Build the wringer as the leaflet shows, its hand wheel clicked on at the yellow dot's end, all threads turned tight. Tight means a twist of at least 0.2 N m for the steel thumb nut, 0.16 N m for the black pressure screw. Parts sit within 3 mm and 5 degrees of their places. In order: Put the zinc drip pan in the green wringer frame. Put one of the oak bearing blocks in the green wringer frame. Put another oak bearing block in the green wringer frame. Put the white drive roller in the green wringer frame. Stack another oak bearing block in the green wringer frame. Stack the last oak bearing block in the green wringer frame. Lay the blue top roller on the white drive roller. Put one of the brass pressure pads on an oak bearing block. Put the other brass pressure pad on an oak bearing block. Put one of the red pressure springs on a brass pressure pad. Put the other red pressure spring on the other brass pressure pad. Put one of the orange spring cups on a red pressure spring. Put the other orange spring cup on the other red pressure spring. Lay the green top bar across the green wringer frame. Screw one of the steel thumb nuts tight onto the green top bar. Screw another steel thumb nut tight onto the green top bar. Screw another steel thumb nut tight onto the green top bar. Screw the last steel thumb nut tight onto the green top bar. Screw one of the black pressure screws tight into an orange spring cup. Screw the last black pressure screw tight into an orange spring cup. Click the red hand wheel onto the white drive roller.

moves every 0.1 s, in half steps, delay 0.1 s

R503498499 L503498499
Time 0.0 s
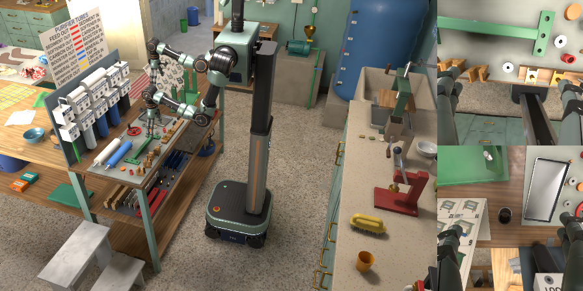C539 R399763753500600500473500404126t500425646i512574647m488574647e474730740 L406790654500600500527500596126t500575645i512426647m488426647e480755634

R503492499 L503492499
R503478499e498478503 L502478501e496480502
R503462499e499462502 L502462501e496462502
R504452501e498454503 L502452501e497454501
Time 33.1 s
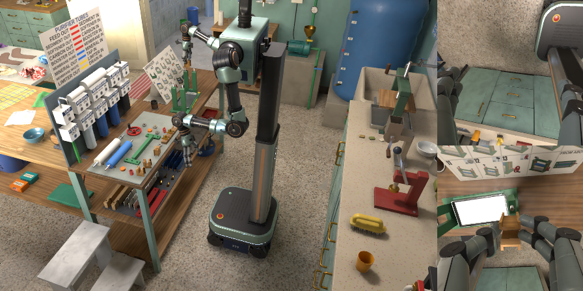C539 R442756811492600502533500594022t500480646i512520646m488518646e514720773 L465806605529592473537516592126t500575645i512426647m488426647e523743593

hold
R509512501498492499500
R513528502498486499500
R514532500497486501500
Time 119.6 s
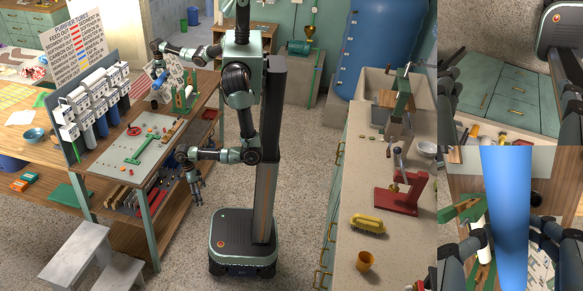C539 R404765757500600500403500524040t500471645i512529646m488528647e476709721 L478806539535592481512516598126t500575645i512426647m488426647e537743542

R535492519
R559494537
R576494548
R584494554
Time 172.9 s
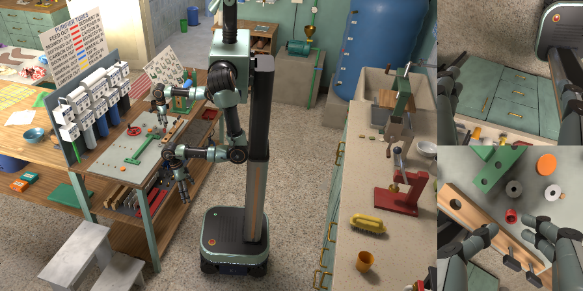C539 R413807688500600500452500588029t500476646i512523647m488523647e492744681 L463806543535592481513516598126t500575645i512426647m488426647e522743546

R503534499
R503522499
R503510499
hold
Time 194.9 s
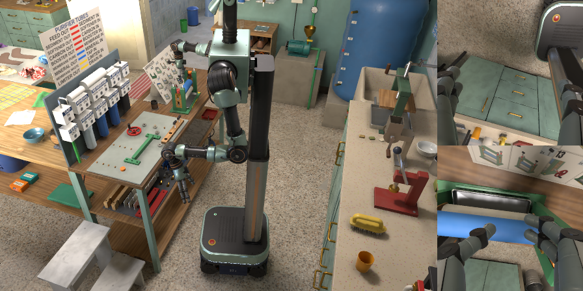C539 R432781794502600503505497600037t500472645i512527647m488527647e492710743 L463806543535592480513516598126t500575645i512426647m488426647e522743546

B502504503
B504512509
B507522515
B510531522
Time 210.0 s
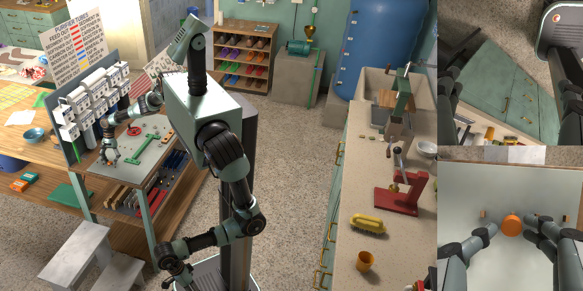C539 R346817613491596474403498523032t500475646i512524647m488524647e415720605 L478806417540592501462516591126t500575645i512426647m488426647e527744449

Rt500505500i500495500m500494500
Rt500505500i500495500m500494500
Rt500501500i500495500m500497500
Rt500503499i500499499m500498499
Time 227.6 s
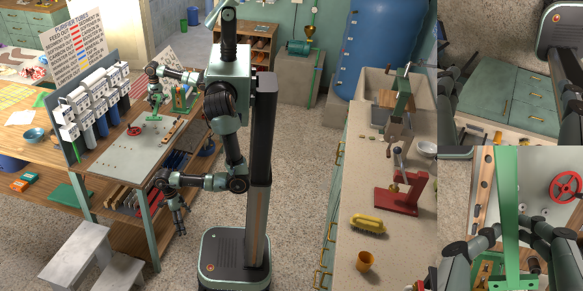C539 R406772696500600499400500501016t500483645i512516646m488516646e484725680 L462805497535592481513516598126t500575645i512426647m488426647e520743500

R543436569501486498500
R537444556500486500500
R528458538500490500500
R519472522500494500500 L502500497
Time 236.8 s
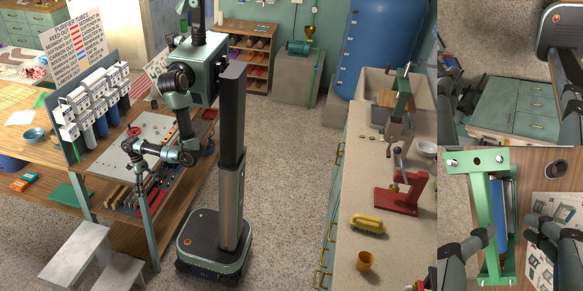C539 R423763774501600496403502526035t500473646i512526647m488525647e490714734 L412806552529592472538516591126t500575645i512426647m488426647e469744540

R428528428
R431534423
R440542421
R447546421502502501500
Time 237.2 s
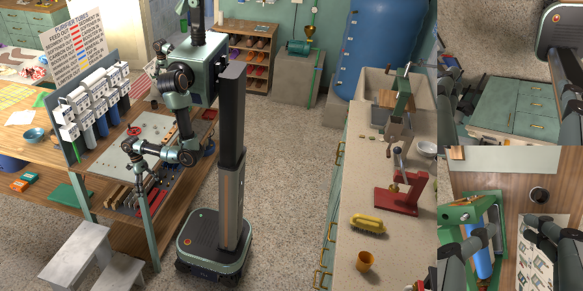C539 R406769759501600496403502526035t500473646i512526647m488525647e474724722 L412806552529592472538516591126t500575645i512426647m488426647e469744539

R452550417
R457554416503500502500
R462556420
R463556418
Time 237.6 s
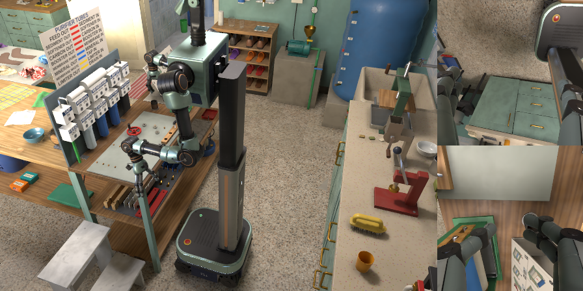C539 R395780741500600497404501526035t500473646i512526647m488525647e466731708 L412806552529592472538516591126t500575645i512426647m488426647e469744539

R463556418502502501500
R463558418
R463560418502500501500
R464558421
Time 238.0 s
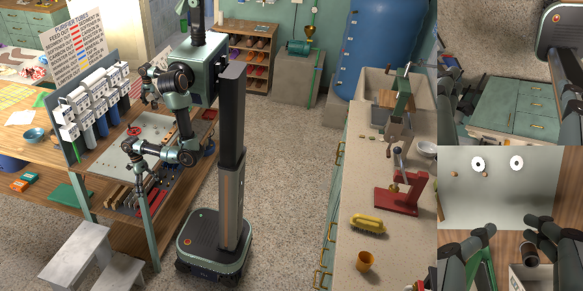C539 R387793724500600498404501527035t500473646i512526647m488525647e460735694 L412806552529592472538516591126t500575645i512426647m488426647e469744539

R468552426502500501500
R475540440
R483526460502500501500
R491514477
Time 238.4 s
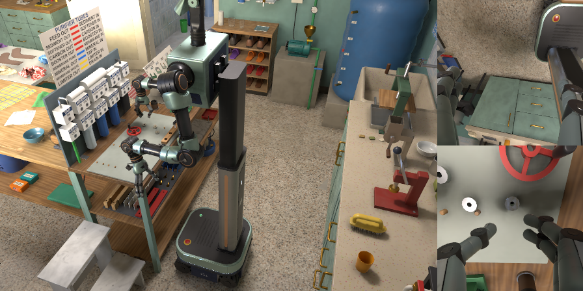C539 R379805708500600499404500527035t500473646i512526647m488525647e454735683 L412806552529592472538516591126t500575645i512426647m488426647e469744539

hold
R501500498
hold
R503498499
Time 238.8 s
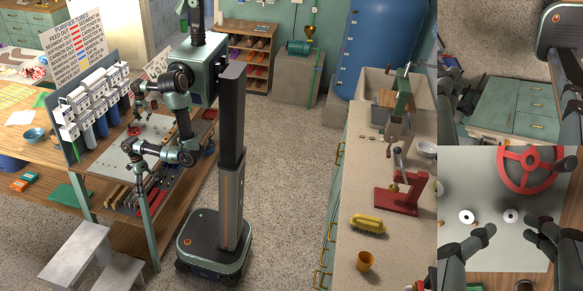C539 R378807706500600500404500527035t500473646i512526647m488525647e453735681 L412806552529592472538516591126t500575645i512426647m488426647e469744539

R503500499
R503514499
R502528497
R501536496
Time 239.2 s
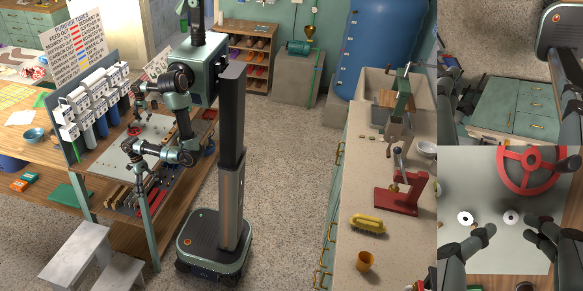C539 R378809705500600500404500527035t500473646i512526647m488525647e452735681 L412806552529592472538516591126t500575645i512426647m488426647e469744539

R501538496
R501532498
R503520499
R503508499
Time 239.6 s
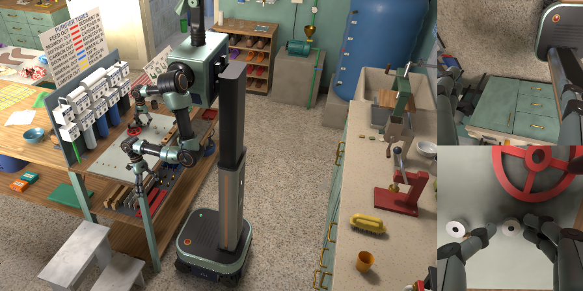C539 R378817705500600500404500527035t500473646i512526647m488525647e450733682 L412806552529592472538516591126t500575645i512426647m488426647e469744539

hold
hold
Rt500505500i500496500m500496500
Ri500495500m500495500
Rt500505500i500495500m500495500
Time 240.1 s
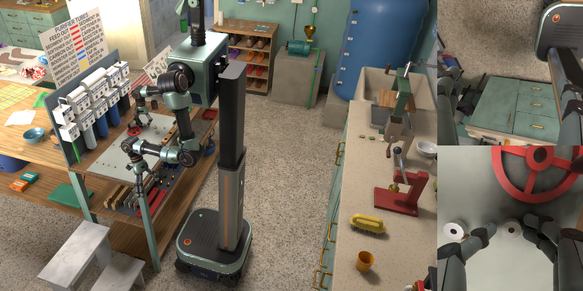C539 R378818705500600500404500527034t500474646i512525647m488525647e450733682 L412806552529592472538516591126t500575645i512426647m488426647e469744539

Rt500505500i500495500m500495500
Rt500505500i500495500m500495500
Rt500505500i500495500m500495500
Rt500501500i500495500m500499500
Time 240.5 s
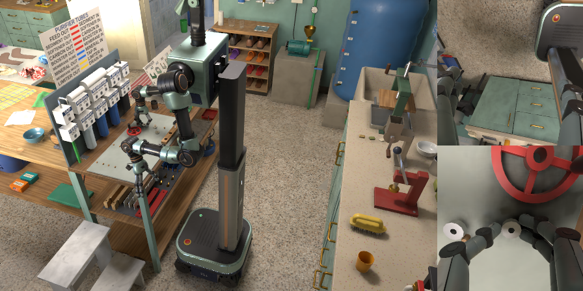C539 R378818705500600500404500527022t500480646i512519647m488519647e450733682 L412806552529592472538516591126t500575645i512426647m488426647e469744539

Ri500498500
Rt500505498i500497499m500496499
Rt500510497i500495498m500493498
hold
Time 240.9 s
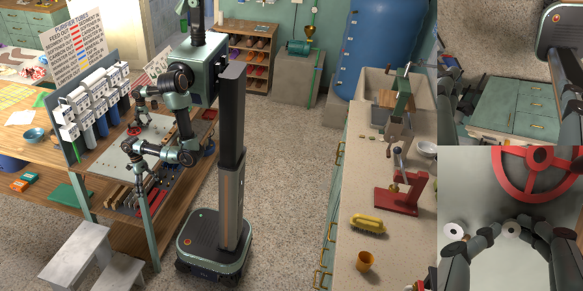C539 R378818705500600500404500527020t500480646i512517647m488518647e450733682 L412806552529592472538516591126t500575645i512426647m488426647e469744539

Rt500509497i500495498m500493498
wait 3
R502500501
R502500504
hold
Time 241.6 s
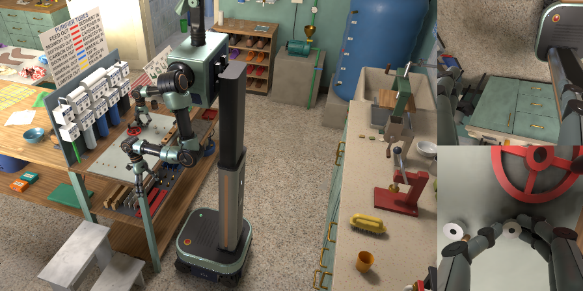C539 R378818705500600500404500527018t500482646i512517646m488518647e449733682 L412806552529592472538516591126t500575645i512426647m488426647e469744539

R502500501
hold
hold
R503480502500502500500t500510496i500493498m500491497
R504458505501504498500t500511496i500492498m500490497
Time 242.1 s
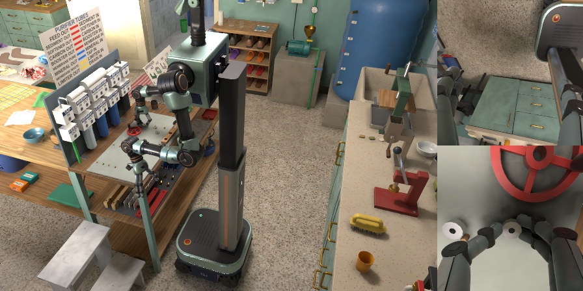C539 R378818705500600500404500527018t500482646i512517646m488518647e449732682 L412806552529592472538516591126t500575645i512426647m488426647e469744539

R509436518501506498500t500508497i500495498m500492497
R518422534500508500500
R527418554502510501500i500494498
R532424564500510500500t500510497m500491497
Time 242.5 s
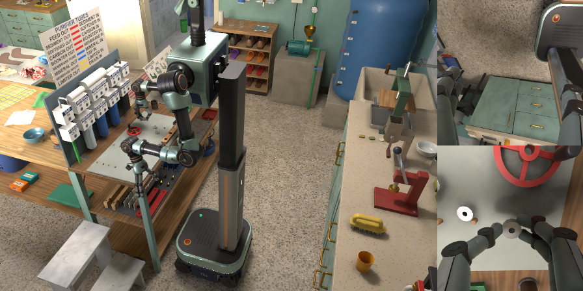C539 R379806709500600500405500531018t500482645i512517646m488518647e454735683 L411806552529592472538516591126t500575645i512426647m488426647e469744539

R537432575501510498500t500511496i500493498
R539438579501510498500i500492498m500490497
R542442581501510498500
R544446582500508500500t500509497i500494498m500491497
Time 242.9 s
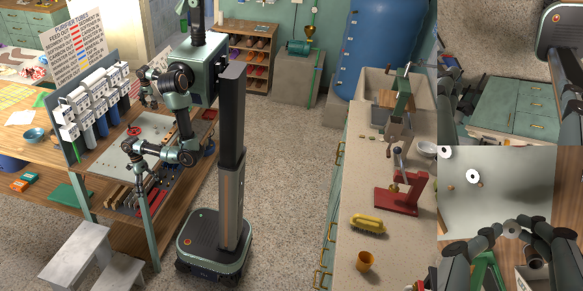C539 R387791724500600501408500538018t500482646i512516646m488518647e460736693 L412806552529592472538516591126t500575645i512426647m488426647e469744539

R545448583500508500500t500508497i500495498m500493497
R548452583501508498500m500493498
R550454584501510498500
R551454582501510498500
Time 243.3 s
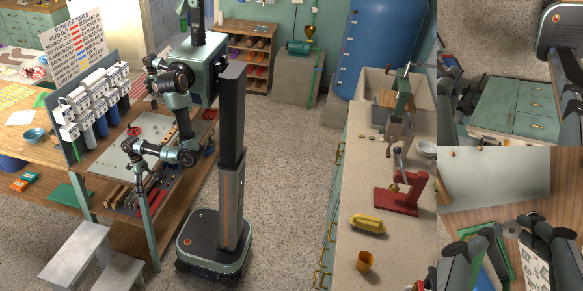C539 R396780742501600502410500544018t500482646i512517647m488518647e467732708 L412806552529592472538516591126t500575645i512426647m488426647e469744539

R552456580501510498500
R555460580500510500500
R559462580500510500500
R562462580501510498500
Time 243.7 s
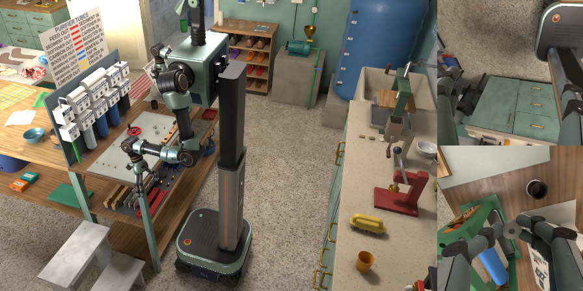C539 R407771760501600502414500551017t500482645i512516646m488518647e476725721 L412806552529592472538516591126t500575645i512426647m488426647e469744539

R563464578503510499500
R566468578502510501500
R568472574500512500500
R571476574500512500500
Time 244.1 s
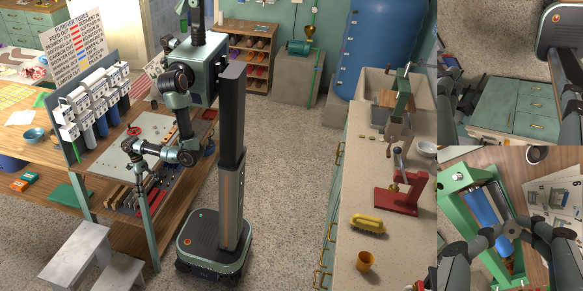C539 R421764778502600503418500557017t500482645i512516646m488518647e486715732 L412806552529592472538516591126t500575645i512426647m488426647e469744539

R574480573499512502500
R576484570499512502500i500496499m500491497
R578488567499512502500
R579494565499512502500
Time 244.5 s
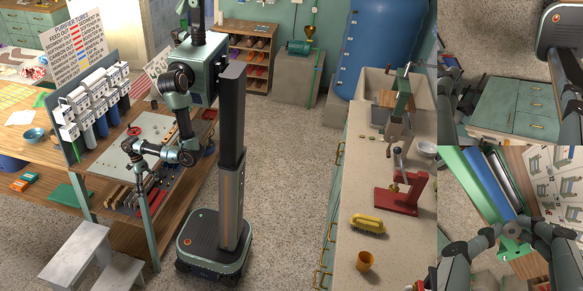C539 R437760794501600501424500564017t500482645i512516646m488518647e494705739 L412806552529592472538516591126t500575645i512426647m488426647e469744539

R572498558499512502500
R558500546500510500500
R539500528502506501500
R523500516
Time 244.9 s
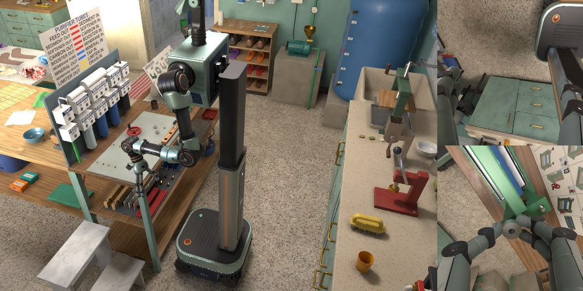C539 R452761807500600500429500571017t500482645i512516646m488518647e498699742 L412805552529592472538516591126t500575645i512426647m488426647e469744539

hold
R504498498500500500500
R502496497
hold
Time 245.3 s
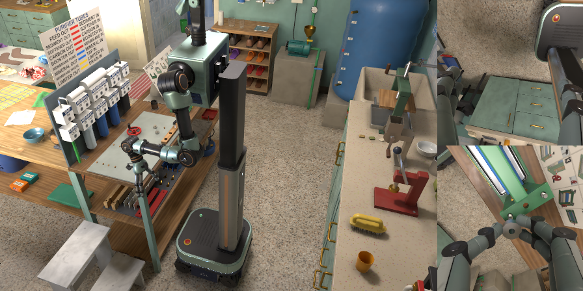C539 R455761809500600500430500571017t500482645i512516646m488518647e499698743 L412806552529592472538516591126t500575645i512426647m488426647e469744539

hold
hold
R501496496
R500496493
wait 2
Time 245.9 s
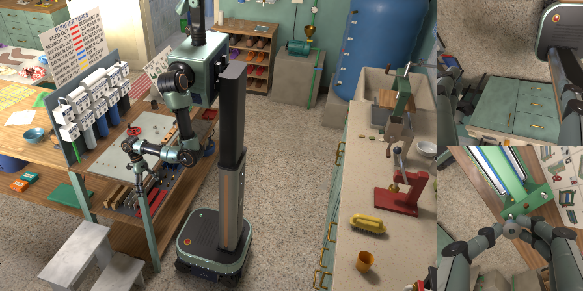C539 R455761809500600500430500571017t500482645i512516646m488518647e499698743 L412806552529592472538516591126t500575645i512426647m488426647e469744539

hold
R502510497
R501524496
R501526496500502500500
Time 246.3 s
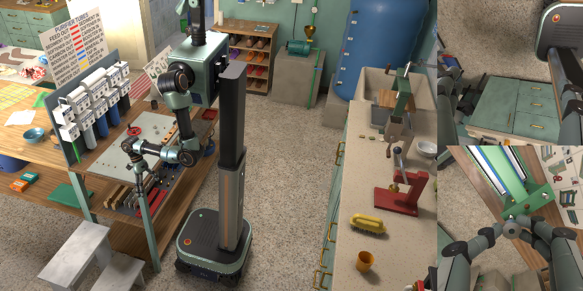C539 R455763809500600500430500571017t500482645i512516646m488518647e499699743 L412806552529592472538516591126t500575645i512426647m488426647e469744539

R502518497
R502512497
R502510497
R502504497
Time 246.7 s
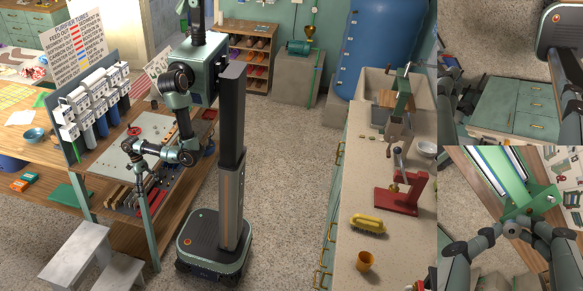C539 R454767809500600500431500572017t500482645i512516646m488518647e497701742 L412806552529592472538516591126t500575645i512426647m488426647e469744539

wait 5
R504498498
hold
hold
R503498499500548500500t500509497i500494498m500489496
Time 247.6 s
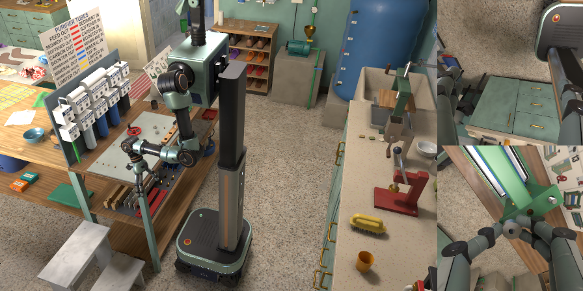C539 R454768809500600500431500572017t500482645i512516646m488518647e497701741 L412806552529592472538516591126t500575645i512426647m488426647e469744539

R501500498500596500500t500510497
R501500498500616500500t500510496
R503498499500620500500
R503496499500620500500t500508497i500496499m500491497
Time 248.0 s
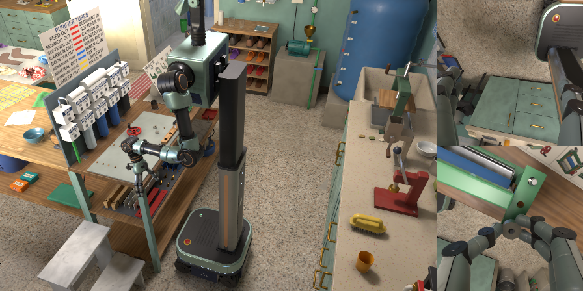C539 R454768809500600500490500599017t500482645i512515646m488518647e496701741 L412806552529592472538516591126t500575645i512426647m488426647e469744539

R504492498500618500500t500507498i500497499m500492498
R504490498500616500500m500492497
R505488496500614500500
R505488496500614500500t500507498i500498500m500493498
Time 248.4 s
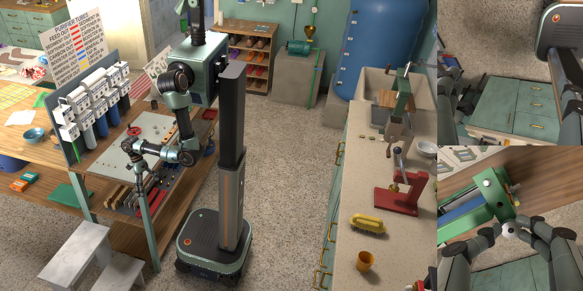C539 R454768810500600500569500572018t500481646i512515646m488517647e496701742 L412806552529592472538516591126t500575645i512426647m488426647e469744539

R502488497502616501500t500506498i500499500m500494498
R501490498502618501500t500506498m500496499
R501494498500618500500t500505498i500500499m500498499
R503496499500618500500t500504499
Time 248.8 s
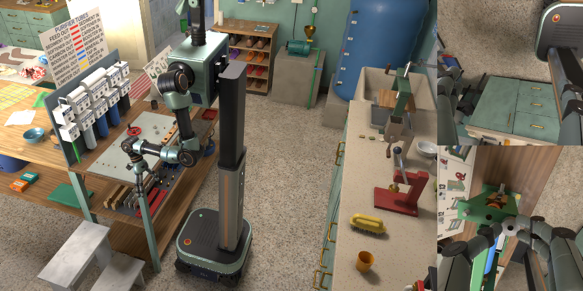C539 R454767810500600500600500495018t500481646i512516647m488516646e496701742 L412806552529592472538516591126t500575645i512426647m488426647e469744539

R503496499500610500500t500503499m500499500
R503496499500572500500t500504499i500499500
R502498497500530500500t500505498i500498500m500496499
R502498497i500499500
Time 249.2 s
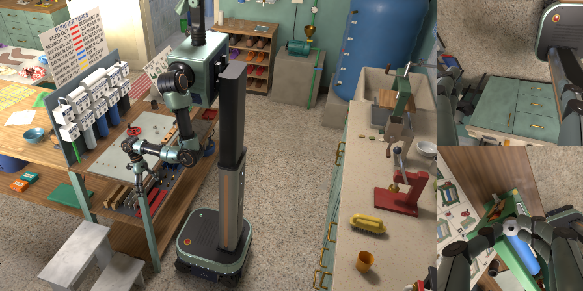C539 R454766810500600500576500435018t500482646i512516646m488518647e495701742 L412806552529592472538516591126t500575645i512426647m488426647e469744539

Rt500504499
R502498497500494500500t500503499m500497499
R501494496500454500500t500501500m500499500
R501490496500410500500t500499500i500501500m500501500
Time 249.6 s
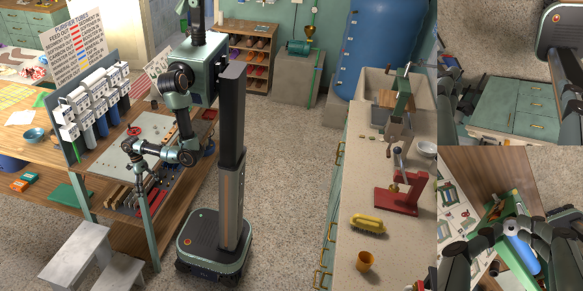C539 R454766810500600500579500439017t500482646i512516646m488517647e495701742 L412806552529592472538516591126t500575645i512426647m488426647e469744539

R501488496502386501500t500498500i500502500m500503500
R502488494502382501500t500497500i500503500
R502492494500384500500
R502496494500384500500i500502500
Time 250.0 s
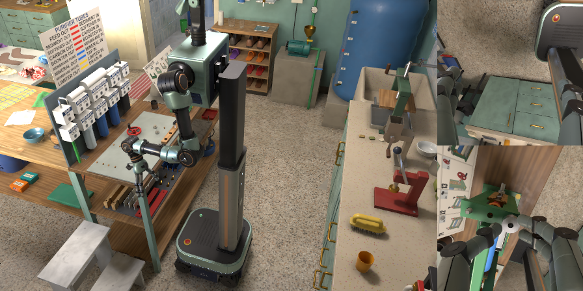C539 R454765809500600500598500518021t500480646i512518646m488519647e497700742 L412806552529592472538516591126t500575645i512426647m488426647e469744539

R501498496500384500500
R502496497500384500500
R503496495500388500500
R503496495500386500500
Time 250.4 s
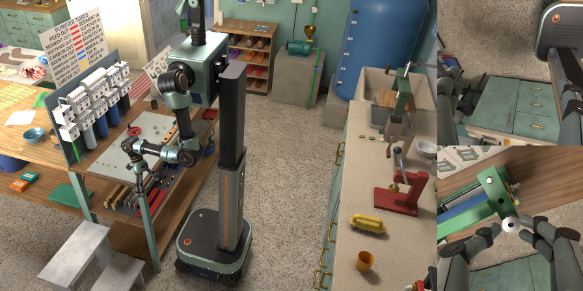C539 R454765809500600500551500586023t500479646i512519646m488520647e497700742 L412806552529592472538516591126t500575645i512426647m488426647e469744539

R503498495500386500500
R504498498500388500500
R504496498500388500500
R504496498500384500500
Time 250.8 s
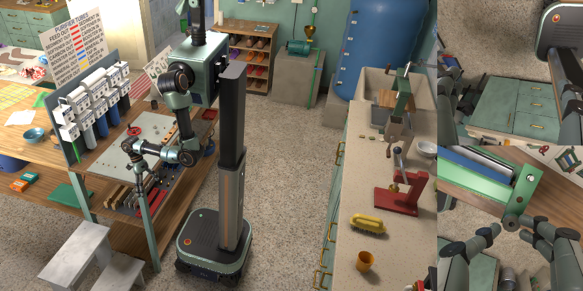C539 R455765809500600500470500595023t500479646i512519646m488520647e498700742 L412806552529592472538516591126t500575645i512426647m488426647e469744539

R504496498500384500500t500503499i500499500m500498500
R503496499500386500500t500511496i500493498m500492498
R503496499500384500500t500503499i500499500m500498500
R501498498500386500500t500511496i500491497m500491497
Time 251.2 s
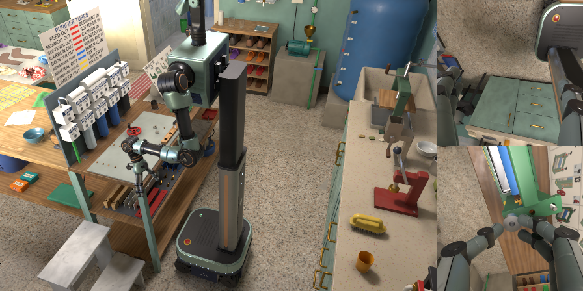C539 R455765809500600500408500540014t500485644i512516646m488516646e498700742 L412806552529592472538516591126t500575645i512426647m488426647e469744539

R501498498500384500500t500498501i500500501m500499500
R501498498500386500500t500507498i500494498m500493498
R501496498500386500500t500494503i500503502m500504502
R501496498500384500500
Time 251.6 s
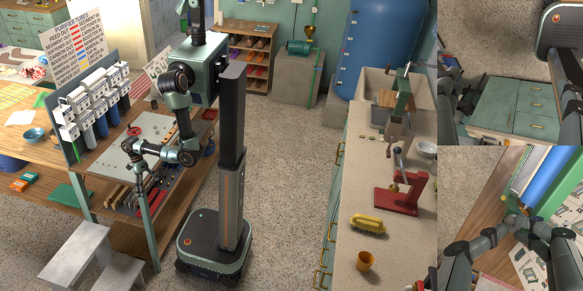C539 R455765810500600500410500457006t500489643i512513645m488511645e497700742 L412806552529592472538516591126t500575645i512426647m488426647e469744539

R501498498500386500500
R499500497500388500500
R498504499500388500500
R499508497500386500500
